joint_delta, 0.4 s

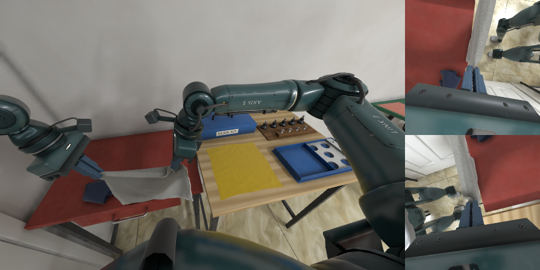R joints 95 30 -90 115 -84 70 -1, 375 5 1054, 2 35 -94, 100 -6 -1, 4. L joints 75 64 -65 119 99 -89 139, 390 218 1053, 0 -29 -96, -100 9 -3, 4. Torso joints 444. Base. Camera 112 -19 1381, 74 -17 -65, -22 -98 0

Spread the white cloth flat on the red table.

R517503519494535527461498 L509542526534552504554496 T501 B500500500
